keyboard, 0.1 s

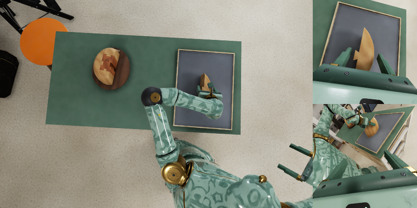R 565 884 -129, -71 52 47, 68 31 67, 110. L 275 1071 199, 6 81 59, 99 0 -11, 76. Base. Camera 1171, 1 99 11, 100 -1 0

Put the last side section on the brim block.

L> x40
